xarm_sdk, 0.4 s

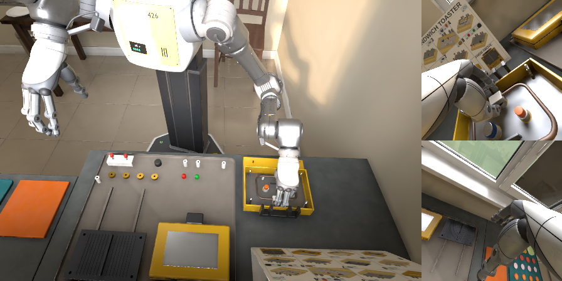R 561 38 443, 0 0 -100, 100 0 0, 104, tips 9 -10 133, 25 112 135, 7 113 135, -11 113 131. L 406 565 50, 18 7 -98, -96 -23 -19, 25, tips 15 -30 134, 27 -73 136, 7 -71 135, -11 -46 60. Base. Camera 857 467 836, -61 -20 -77, -30 95 0
right.set_servo_cartesian([560.8, 37.8, 442.5, -179.9, 0.1, 90.0])
right.set_gripper_position(850)
right.move_thumb(8.8, -10.0, 133.1)
right.move_index(24.9, 112.2, 134.9)
right.move_middle(6.5, 112.7, 135.3)
right.move_ring(-11.4, 113.1, 131.4)
left.set_servo_cartesian([405.6, 565.1, 49.5, -169.1, 1.4, -76.4])
left.set_gripper_position(206)
left.move_thumb(15.3, -30.4, 133.8)
left.move_index(26.9, -72.8, 135.8)
left.move_middle(7.4, -70.8, 135.2)
left.move_ring(-11.0, -46.4, 59.9)
base.move(0.0, 0.0, 0.0)

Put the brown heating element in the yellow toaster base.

right.set_servo_cartesian([561.2, 37.8, 442.3, -179.8, 0.2, 90.0])
left.set_servo_cartesian([407.3, 563.9, 63.6, -172.8, 1.1, -76.5])
left.set_gripper_position(224)
left.move_thumb(15.4, -30.4, 133.9)
left.move_index(26.9, -72.9, 135.8)
left.move_middle(7.4, -76.1, 136.6)
left.move_ring(-11.0, -45.4, 62.9)
base.move(0.1, 0.1, 0.0)
